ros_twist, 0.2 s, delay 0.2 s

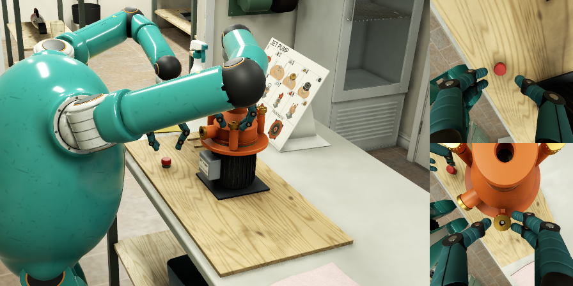R 418 -113 231, 9 16 -98, 89 -45 1, 34, tips 0 -26 145, 12 25 147, -12 24 146. L 324 115 84, 0 1 -100, 90 -43 -1, 46, tips 0 32 145, 12 -31 147, -12 -31 147. Base. Camera -228 -1359 813, 39 82 -42, 91 -42 4

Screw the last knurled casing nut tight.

right_twist: {linear: {x: 0.004, y: -0.003, z: -0.002}, angular: {x: -0.18, y: -0.26, z: 1.62}}
right_gripper: {position: 0.034}
right_thumb: {thumb_x: 0.000, thumb_y: 0.000, thumb_z: 0.000}
right_index: {index_x: 0.000, index_y: 0.000, index_z: 0.000}
right_middle: {middle_x: 0.000, middle_y: 0.005, middle_z: 0.000}
left_twist: {linear: {x: 0.000, y: 0.000, z: 0.000}, angular: {x: 0.00, y: 0.00, z: 0.00}}
left_gripper: {position: 0.046}
left_thumb: {thumb_x: 0.000, thumb_y: 0.000, thumb_z: 0.000}
left_index: {index_x: 0.000, index_y: 0.000, index_z: 0.000}
left_middle: {middle_x: 0.000, middle_y: 0.000, middle_z: 0.000}
cmd_vel: {linear: {x: 0.000, y: 0.000}, angular: {z: 0.00}}
